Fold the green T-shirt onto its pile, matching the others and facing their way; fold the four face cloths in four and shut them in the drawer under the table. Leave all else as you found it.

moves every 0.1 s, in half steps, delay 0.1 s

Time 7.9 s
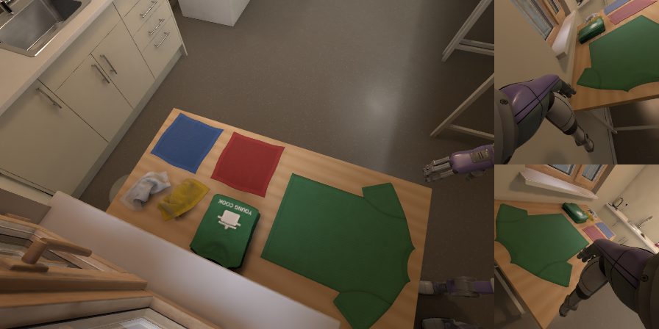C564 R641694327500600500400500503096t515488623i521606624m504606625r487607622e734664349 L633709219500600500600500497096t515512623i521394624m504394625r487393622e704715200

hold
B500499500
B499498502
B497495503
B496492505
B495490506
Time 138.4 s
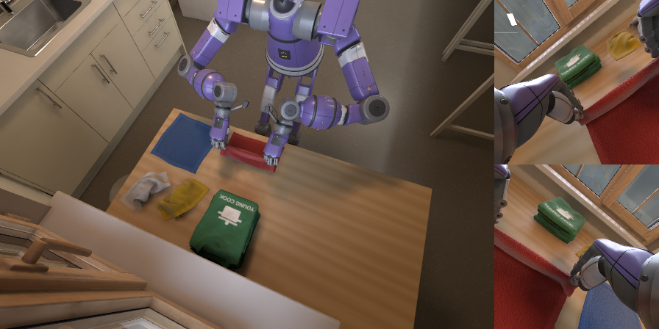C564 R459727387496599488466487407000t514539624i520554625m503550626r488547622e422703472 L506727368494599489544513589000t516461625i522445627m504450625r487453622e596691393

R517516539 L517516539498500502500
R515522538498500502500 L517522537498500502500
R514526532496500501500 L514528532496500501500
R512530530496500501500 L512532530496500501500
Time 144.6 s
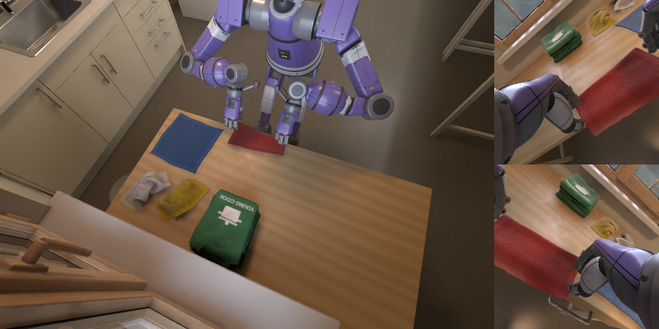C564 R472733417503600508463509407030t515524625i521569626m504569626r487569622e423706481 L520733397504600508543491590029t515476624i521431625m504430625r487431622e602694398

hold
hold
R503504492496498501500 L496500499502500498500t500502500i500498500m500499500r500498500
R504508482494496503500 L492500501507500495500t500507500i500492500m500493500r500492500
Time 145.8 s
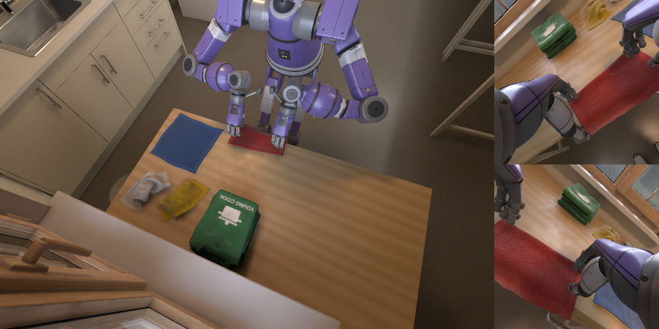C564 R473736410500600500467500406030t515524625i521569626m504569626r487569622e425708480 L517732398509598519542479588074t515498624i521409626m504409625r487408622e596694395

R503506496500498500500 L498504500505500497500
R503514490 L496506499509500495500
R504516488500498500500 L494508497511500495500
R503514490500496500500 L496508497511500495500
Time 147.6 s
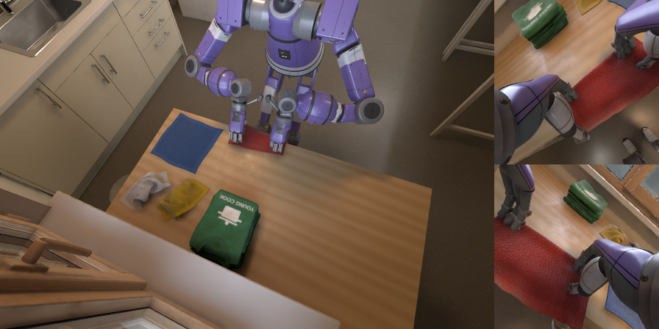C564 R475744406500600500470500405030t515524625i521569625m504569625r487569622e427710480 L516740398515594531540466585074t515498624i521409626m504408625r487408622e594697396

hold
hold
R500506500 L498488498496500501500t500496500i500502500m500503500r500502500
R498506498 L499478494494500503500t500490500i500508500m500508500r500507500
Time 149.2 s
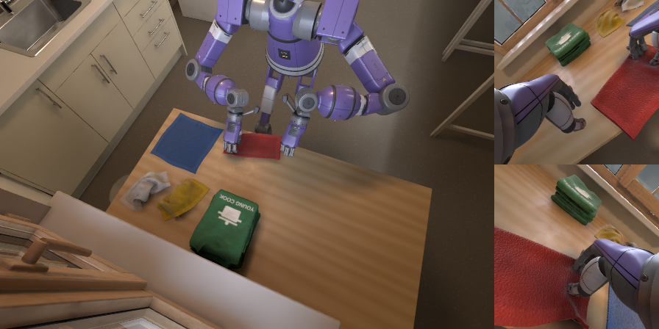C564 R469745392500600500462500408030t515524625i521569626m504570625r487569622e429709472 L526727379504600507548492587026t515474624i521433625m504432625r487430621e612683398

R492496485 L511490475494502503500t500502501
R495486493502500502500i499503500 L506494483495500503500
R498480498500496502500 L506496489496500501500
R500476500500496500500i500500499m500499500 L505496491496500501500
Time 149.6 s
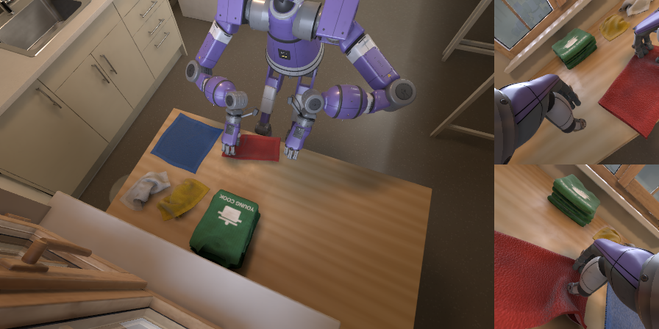C564 R468742390500600500462500408031t516525625i520572626m504571626r487569622e429709470 L528726375502600503549497587030t515476625i521431625m504430625r487430621e615681400

R500476500t500499500i500498500 L503496492495500503500
R500476500500498500500 L503496492495500503500
R500486500
hold
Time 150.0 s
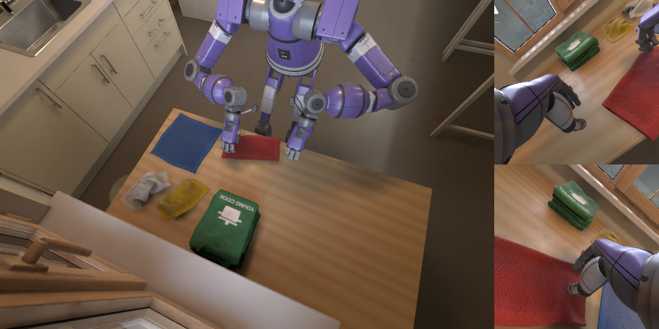C564 R468738390500600500463500407031t515524625i521570626m504570626r487569622e428707469 L528725373500600500549500587030t515476625i521431625m504430625r487430621e616680400

hold
R486492500e486488502 L495504505500512500500t500501500i500499500m500499500r500499500
R473482502 L488508512500524500500
R467478504 L486510514500530500500
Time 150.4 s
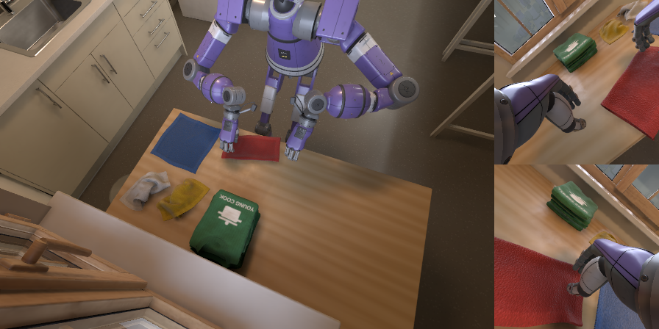C564 R465736390500600500463500407031t515524625i521570626m504570626r487569622e426705469 L527726375500600500557500582031t515476625i521430625m504430625r487429621e617680401

R469478504 L486510514500530500500
R467478504 L486512514500530500500
R467480504 L486512516500530500500
R469480504 L486510516500530500500
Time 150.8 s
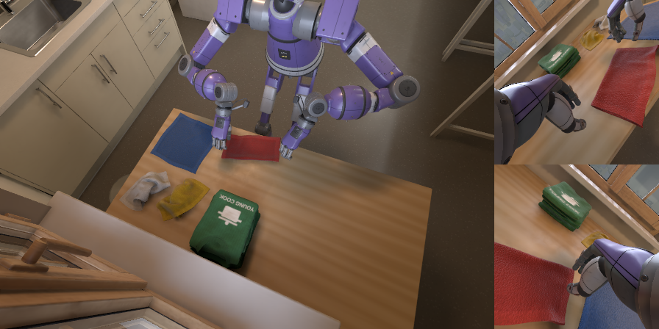C564 R458731391500600500463500407031t515524625i521570626m504570626r487569622e421702472 L524728378500600500574500567031t515476625i521430625m504429625r487429621e618680401

R469480504 L486508514500530500500
R467478504 L486508514500530500500
R467478504 L486510514500530500500
R467478502 L486510514502530500500e495494493
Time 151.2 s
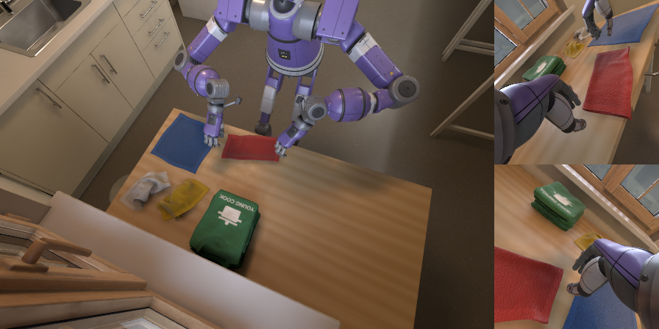C564 R451726392500600500463500407031t515524625i521570626m504570626r487569622e418698475 L521730381500600499587500549031t515476625i521430625m504429625r487429621e617680401

R467480504 L484510514502530500500e493494491
R459484506 L484514514500530500500
R452488510 L484520514500532500500
R448488511 L486520514500532502500
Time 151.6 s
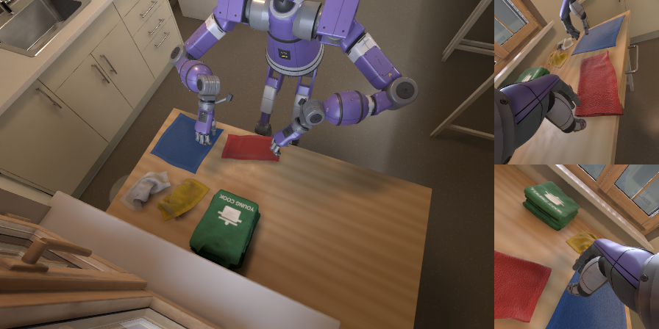C564 R442723393500600500463500407031t515524625i521570626m504570626r487569622e414694479 L517733384500600500596500527031t515476625i521430625m504429625r487429621e615680399

R448488511 L486520514500534500500
R450490511 L486520514500534500500
R448490509e480470530 L484522514500532500500
R448490509 L484522514500532500500
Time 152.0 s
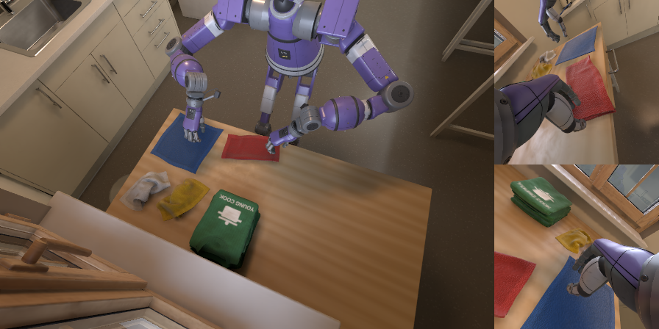C564 R431720396500600500463500407031t515524625i521570626m504570626r487569622e410688486 L514738387500600500600500502031t515476625i521430625m504429625r487429621e611682397

R450488509 L486520514500532500500
R471492506 L493510509500520500500
hold
R500500500
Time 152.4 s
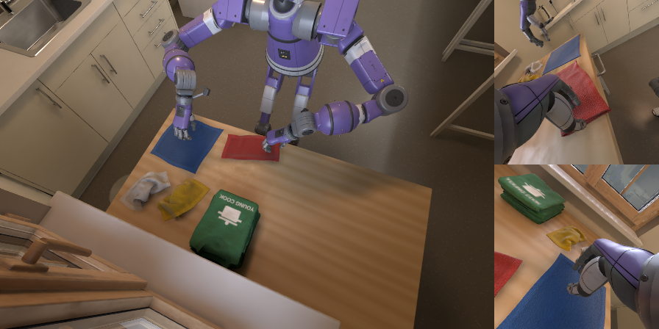C564 R424718397500600500463500407031t515524625i521570626m504570626r487569622e408685489 L512740389500600500599500487031t515476625i521430625m504429625r487429621e608683395

hold
L500502500
L500512500
L500522500
L500524500
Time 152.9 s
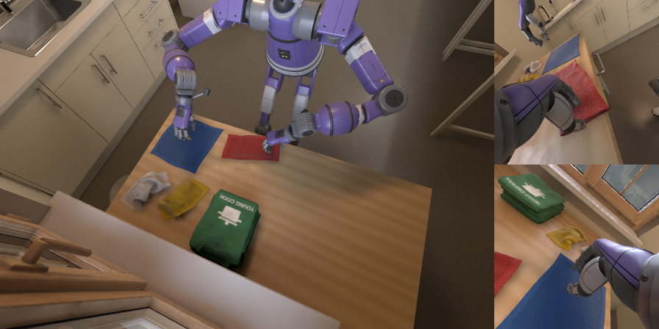C564 R424719397500600500463500407031t515524625i521570626m504570626r487569622e408685489 L512743389500600500599500487031t515476625i521430625m504429625r487429621e608684396

L500524500
hold
L502508500
Li500498501
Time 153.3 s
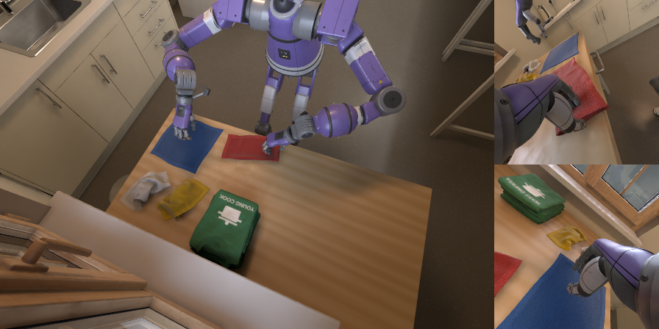C564 R424719397500600500463500407031t515524625i521570626m504570626r487569622e408685489 L512745389499600500599501487030t515477625i521431625m504431624r487429621e608685396

hold
Lt500496500i500500501m500501501r500502500
L500508500t500494500i500504500m500503501r500504500
L498508500i500504500m500504501
L498508500t500495499i500504500m500504500r500504500
L498508500t500495499i500504500m500504500r500504500
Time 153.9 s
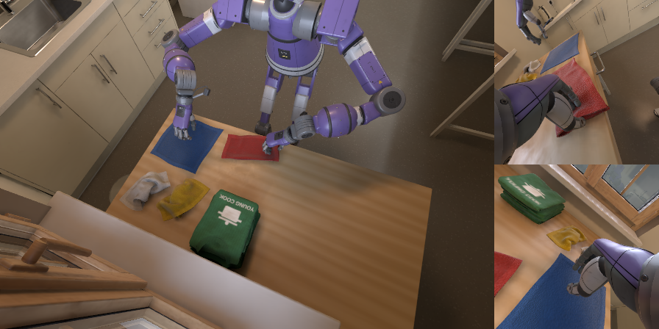C564 R424719397500600500463500407031t515524625i521570626m504570626r487569622e408685489 L511745389499600500599501487022t515471625i521435625m504434625r487433621e607685396

L498508500t500496500i500504500m500504500r500504500
L498508500i500504500m500504500r500504500
L498508500t500497500i500504500m500504500r500504500
L498508500t500496500i500504500m500504501r500504500
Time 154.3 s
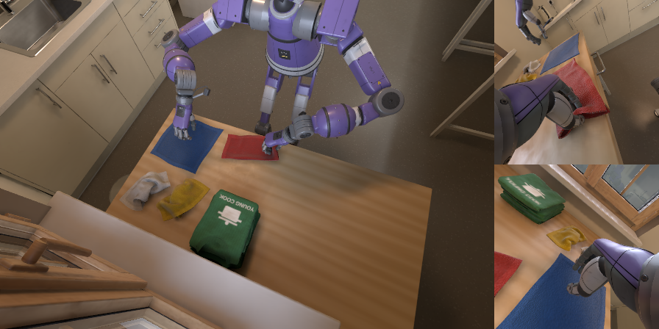C564 R424719397500600500463500407031t515524625i521570626m504570626r487569622e408685489 L510745389499600500599501487013t515467624i521439625m504439625r487438621e606686395

L498508500t500496500i500504500m500503501r500504500
L500508500t500495500i500504500m500504500r500504500
Lt500494499i500504500m500505500r500504500
Lt500495499i500505500r500505500
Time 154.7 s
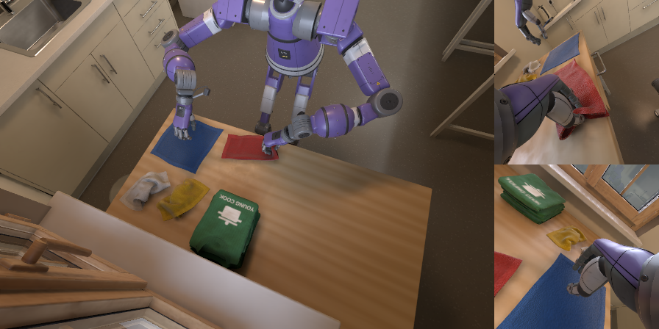C564 R424719397500600500463500407031t515524625i521570626m504570626r487569622e408685489 L509745389499600500599501487007t515466625i521443625m504443625r487443621e605686395

Lt500498499i499500500m500505500r500505500
Li500499500m500505500r500505500
Lm500506500r500505500
Lt502480494i500510497m500504498
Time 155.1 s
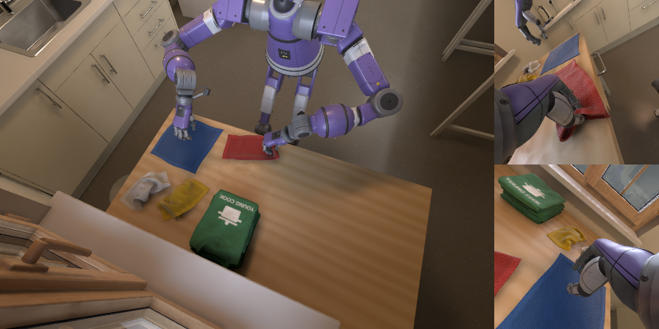C564 R424719397500600500463500407031t515524625i521570626m504570626r487569622e408685489 L509745389499600500599501487006t515467625i521444626m504447626r487449622e605686395

Lt504464484i499519492m501508495
Lt507453473i498527486m501512492
L502508500i496525487
L500494502
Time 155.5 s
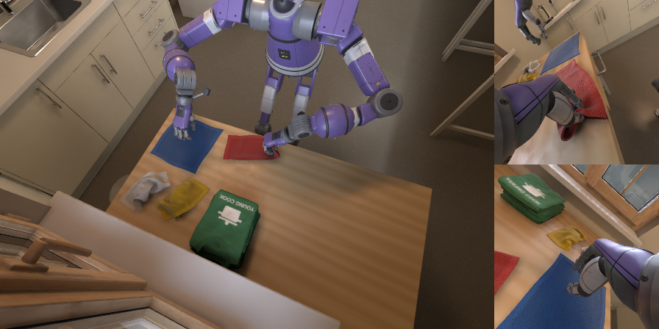C564 R424719397500600500463500407031t515524625i521570626m504570626r487569622e408685489 L509745389500600500599500487000t514463624i523447625m503449624r487452621e605686395

L496474499501500496500i497525487r501501500
L490462499501500494500i498526486m503511494
L484458502499500494500r500501500e480482481
L477460503
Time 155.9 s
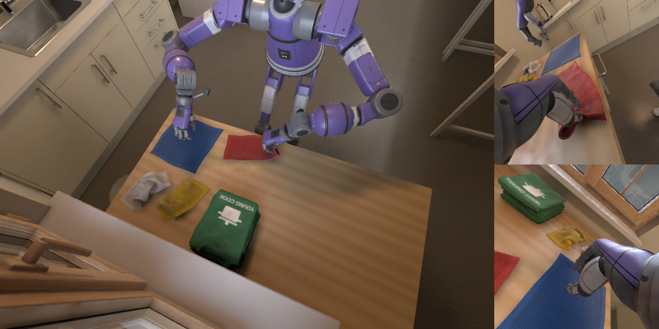C564 R424719397500600500463500407031t515524625i521570626m504570626r487569622e408685489 L508740389502600500599498487000t513462624i521446625m502449624r488452621e604685394

L471462504499500496500
L467468506501500494500
L463470505499500494500
L459474506499500496500
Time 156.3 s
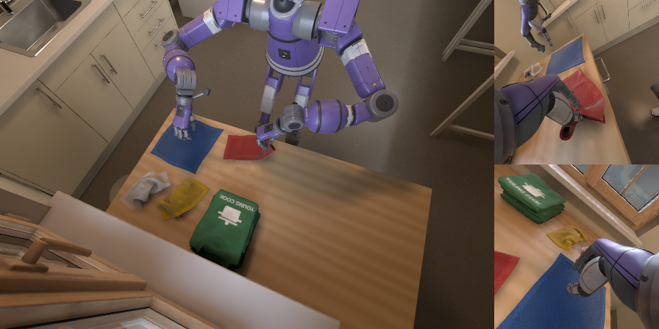C564 R424719397500600500463500407031t515524625i521570626m504570626r487569622e408685489 L501731390506600500599494487000t513462624i521446625m501449624r487453621e594682388

L457478506499500496500
L453482506
L451486505501500496500
L451492507499500496500
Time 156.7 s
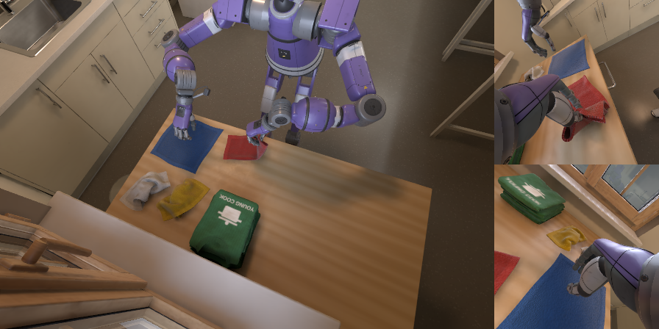C564 R424719397500600500463500407031t515524625i521570626m504570626r487569622e408685489 L492727392509600499599491487000t513462624i521446625m502449624r487453621e583683385

L451498507499500496500
L453504508499500496500
L453508508499500496500
L455514506499500496500
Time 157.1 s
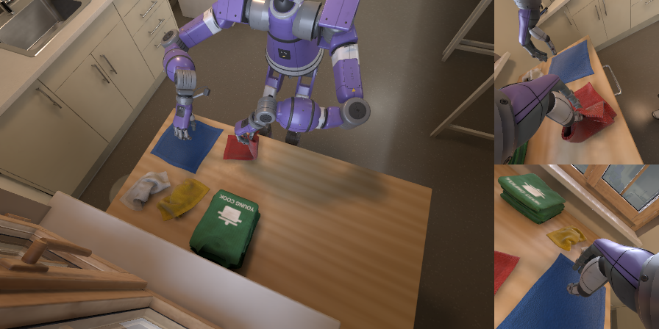C564 R424719397500600500463500407031t515524625i521570626m504570626r487569622e408685489 L481727393513599498598487487000t513462624i521446625m502449624r487453621e570683383

L459518504499500496500
L463524505499500496500e457502502
L467528506501500496500
L473530504501500496500
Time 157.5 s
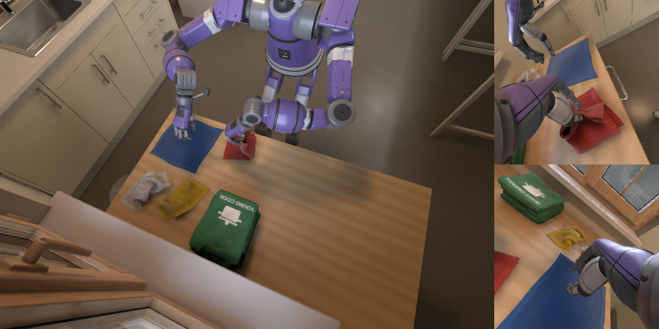C564 R424719397500600500463500407031t515524625i521570626m504570626r487569622e408685489 L473731394516599498598483487000t513462624i521446625m502449624r487453621e561684384

L477534505499500496500
L484536502499500496500
L490538501499500496500
L494528501
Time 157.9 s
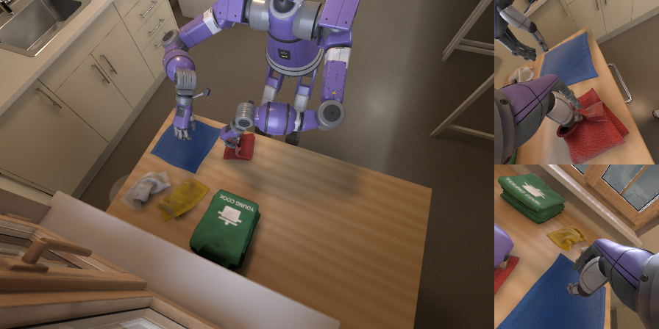C564 R424719397500600500463500407031t515524625i521570626m504570626r487569622e408685489 L468739395520598498597480487000t513462624i521446625m502449624r487453621e555687386

hold
hold
hold
Lt508457474i498526487
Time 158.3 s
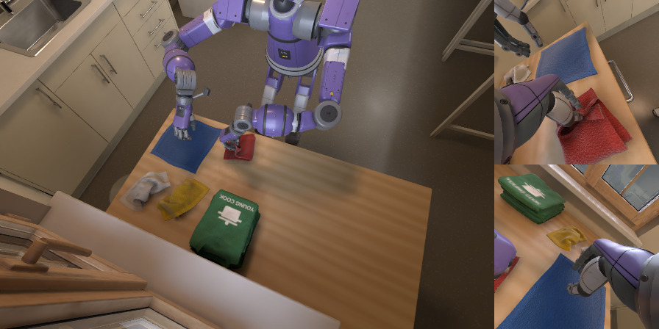C564 R424719397500600500463500407031t515524625i521570626m504570626r487569622e408685489 L468741395520598497597479487000t513462624i521447625m502449624r487453621e555688386

Lt506469484i499515493m503503498r499492502
Lt503498498i500491500m502486502r499481502
Lt502524501i500473501m501475502r499468501
Lt501531501i499475500m501471501r501472499
Lt500529500i500478499m501479499r502484498
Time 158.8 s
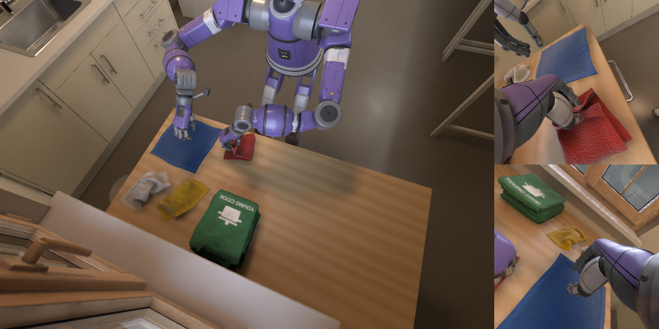C564 R424719397500600500463500407031t515524625i521570626m504570626r487569622e408685489 L468741395520598497597479487040t515480625i521424626m503425626r486423623e555688386

Lt500512499i500491499m501490499r501493498
Lt500502500i500497500m500497500
Lr500498500
Lt500499500
hold
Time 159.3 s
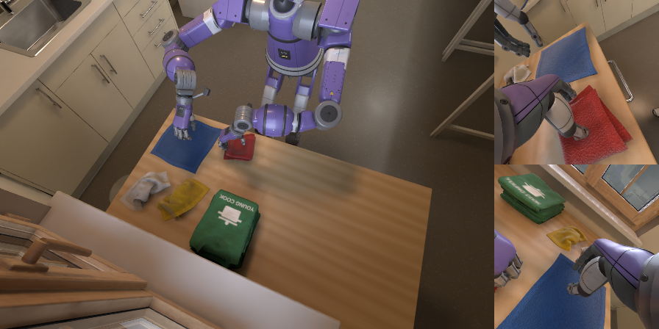C564 R424719397500600500463500407031t515524625i521570626m504570626r487569622e408685489 L468741395521598497597479487060t515491624i521415626m504415625r488415622e555688386

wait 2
L502500500501500504500
L502498500501500508500
L500496500501500510500
L500494500503500510500
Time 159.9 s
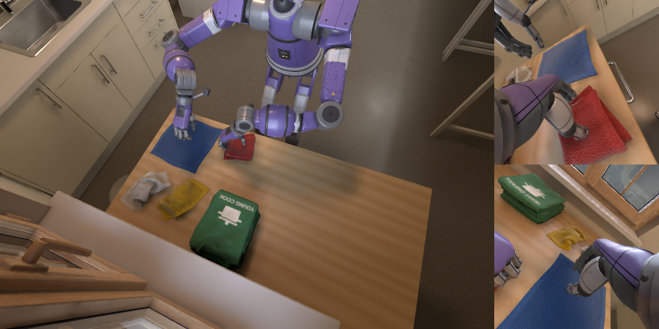C564 R424719397500600500463500407031t515524625i521570626m504570626r487569622e408685489 L468741395516599498598484487060t515491624i521415626m504415625r488415622e557689386

L498494500503500510500
L498494500502500512500
L498492500502500512500
L498490500501500510500
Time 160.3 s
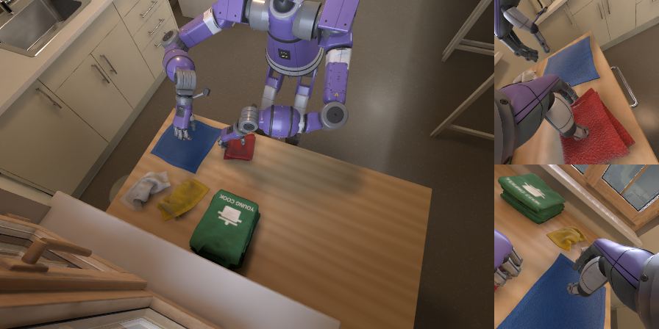C564 R424719397500600500463500407031t515524625i521570626m504570626r487569622e408685489 L467739395507600499599493487060t515491624i521415626m504415625r488415622e561690387

L496486501501500510500
L496486501501500510500
L496480501501500506500
L496474501502500502500
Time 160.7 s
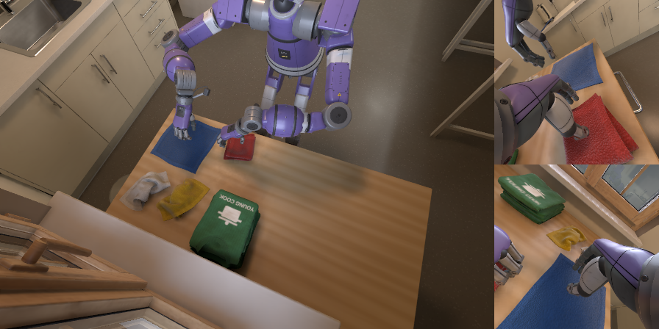C564 R424719397500600500463500407031t515524625i521570626m504570626r487569622e408685489 L466736395500600500599500487060t515491624i521415626m504415625r488415622e563690387

L492454501
L490438501
L494452501
hold
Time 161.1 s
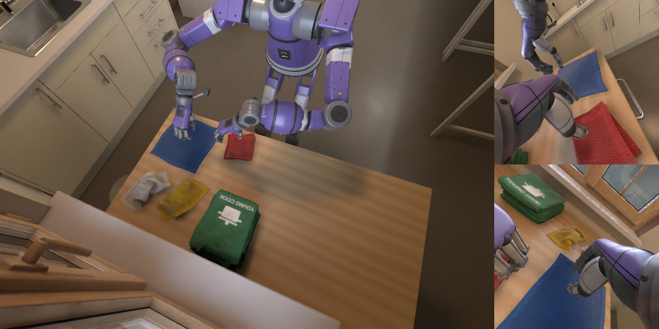C564 R424719397500600500463500407031t515524625i521570626m504570626r487569622e408685489 L464725395500600500599500487060t515491624i521415626m504415625r488415622e561686385

L500500500
hold
L500500498500498500500t500497500i500502500m500502500r500502500e503494496
R510500497 L515496492500486500500t500492500i500507500m500508500r500508500
R525498493 L533492482500472500500t500488500i500511500m500512500r500512500
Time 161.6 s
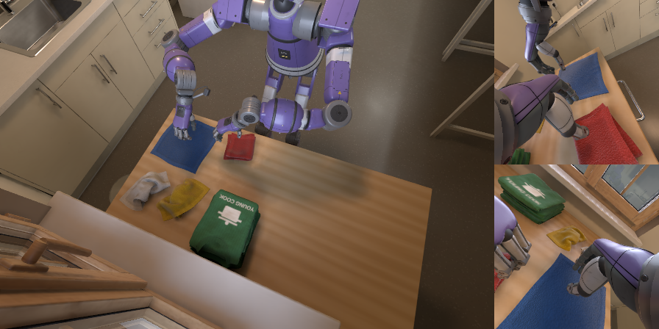C564 R424719397500600500463500407031t515524625i521570626m504570626r487569622e408685489 L465725395500600500599500489057t515489624i521417626m504417625r488416622e563685384

R534498491 L539490477500466500500t500489500i500512500m500512500r500512500
R534498491 L541492477500464500500t500496500i500502500m500501500r500505500
R529498492 L539492479500464500500t501483497i500510498m500504499r500503500
R529498492 L539492479500464500500t500499500i500503500m500503500
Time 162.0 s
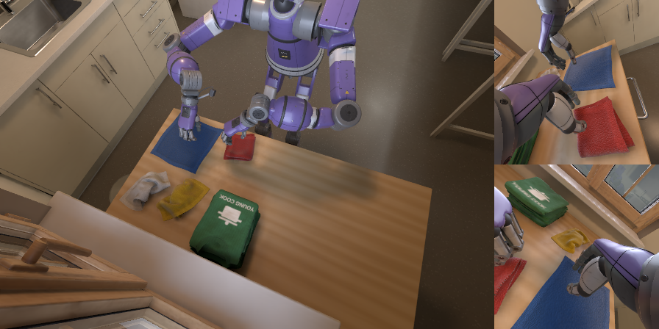C564 R431718395500600500463500407031t515524625i521570626m504570626r487569622e410688484 L473723390500600500599500514036t515478624i521427626m504427625r488428622e572686384

R532498490 L541490477500464500500t500494499i500506499m500504499
R532498490 L541492477500464500500t502482494i500512497m500508498r500501500
R534498491 L541492477500464498500t500503500i500499500m500500501
R531498492 L539492477500466498500t499509502m500498501
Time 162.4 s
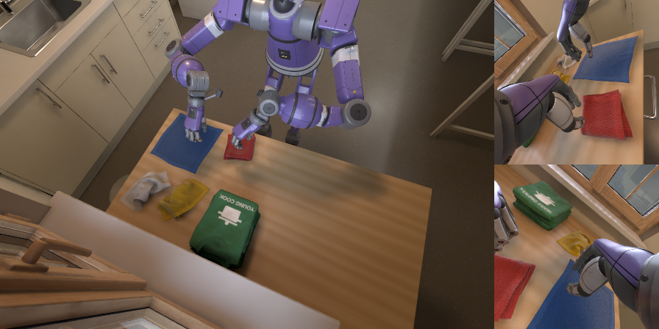C564 R438718393500600500463500407031t515524625i521570626m504570626r487569622e412691479 L482721386499600500591500541010t516462621i521439623m504434624r488430622e579686385

R533498494500498500500 L540490473500466500500i500492502
R535496495500496500500 L542492472500464500500e528490502
R535496497500496500500 L542492472500466498500
R537498497500496500500 L543490470498466498500
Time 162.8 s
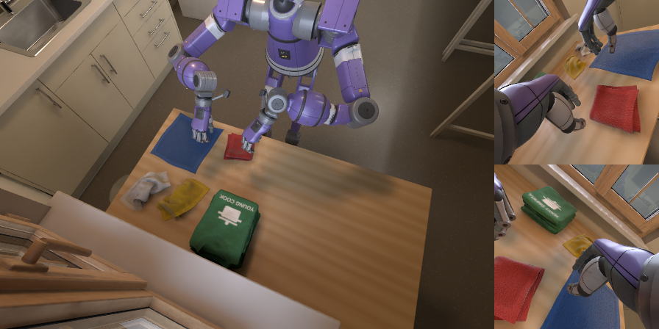C564 R445717392500600500465500406031t515524625i521570626m504570626r487569622e414693474 L491719380500600500577500564029t515475624i521431625m504431625r488430622e585685386

R537498497 L543492468500466500500
R535496497500496500500 L541492467500466500500
R535498497 L543492470500466498500
R535498497500496500500 L540492471500468498500
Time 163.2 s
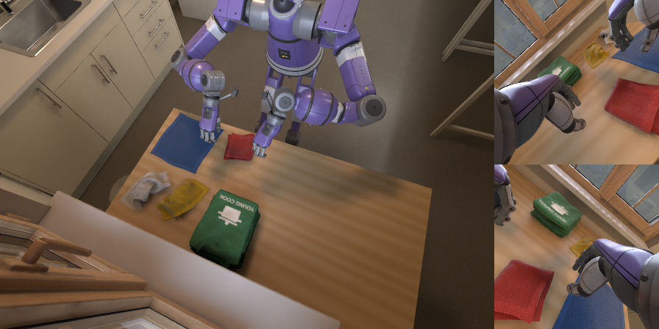C564 R453716391500600500467500406031t515524625i521570626m504570626r487569622e417695470 L501717373500600500558500581030t515476624i521431625m504431625r488430622e590684387

R523498497 L527496481500478500500
L509498493
hold
L498500500
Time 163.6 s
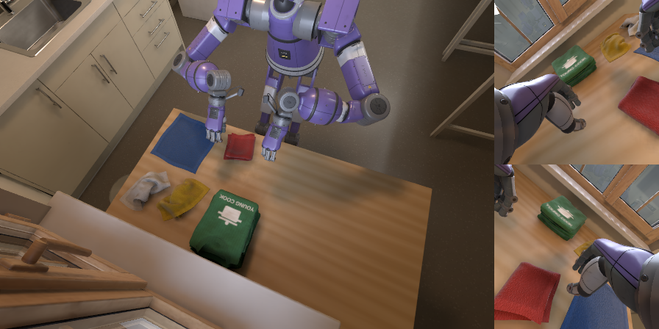C564 R457716391499600500468500405031t515524625i521570626m504570626r487569622e419696468 L505716370500600500547500588030t515476624i521431625m504431625r488430622e591684388

hold
R502500500 B500498500
B500495500
B500491500
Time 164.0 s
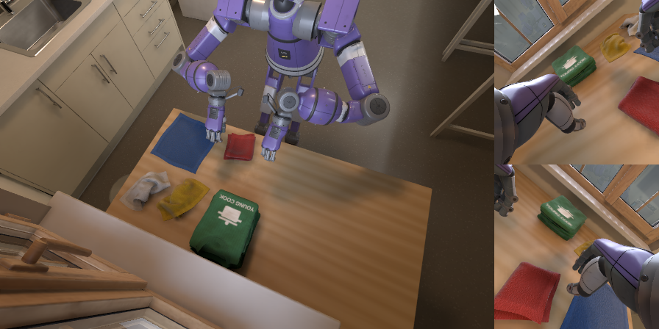C564 R457716391499600500468500405031t515524625i521570626m504570626r487569622e418696468 L505716370500600500548500588030t515476624i521431625m504431625r488430622e591684388

B500486500
B500482500
B500478500
B500475500
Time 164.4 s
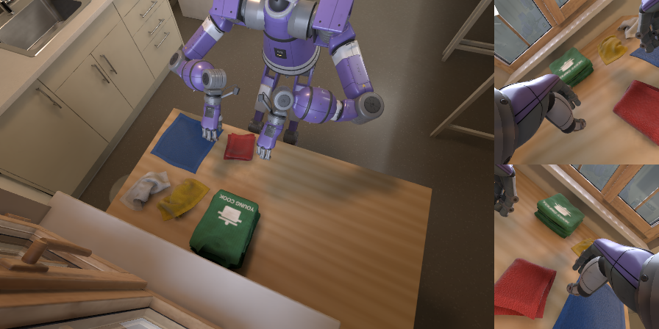C564 R451716393499600500468500405031t515524625i521570626m504570626r487569622e411696471 L499716372500600500548500588030t515476624i521431625m504431625r488430622e584684391

B500472500
B500469500
B500467500
B500465500
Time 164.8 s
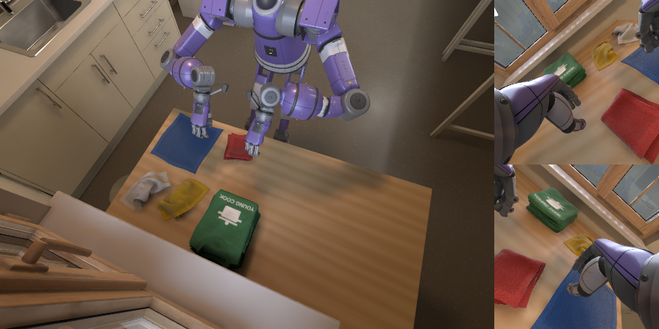C564 R439716398499600500468500405031t515524625i521570626m504570626r487569622e399696476 L487716377500600500548500588030t515476624i521431625m504431625r488430622e571684396

B499464500
B499462501
B500462501
B500463500
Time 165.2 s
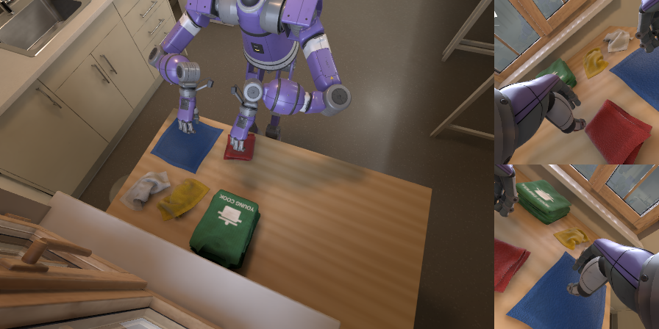C564 R424716405500600500469500405031t515524625i521570626m504570626r487569622e384696482 L473716384500600500547500588030t515476624i521431625m504431625r488430622e557684403

B500462500
B500463500
B500464500
B499467500
